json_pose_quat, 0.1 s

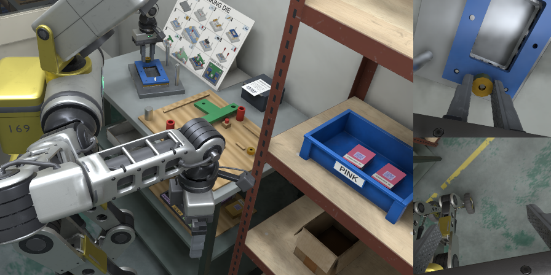R 275 -376 316, 0 0 -100, 0 -100 0, 110. L 262 653 67, 0 0 -100, -95 -32 0, 24. Base. Camera 153 -895 985, 19 74 -65, 98 -16 10
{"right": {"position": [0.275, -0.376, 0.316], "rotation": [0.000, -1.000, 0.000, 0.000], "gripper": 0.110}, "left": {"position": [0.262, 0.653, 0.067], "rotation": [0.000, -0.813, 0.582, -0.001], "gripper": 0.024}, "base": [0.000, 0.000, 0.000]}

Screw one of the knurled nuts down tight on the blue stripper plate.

{"right": {"position": [0.275, -0.375, 0.316]}, "left": {"position": [0.262, 0.653, 0.066], "rotation": [0.000, -0.811, 0.586, -0.001], "gripper": 0.038}}
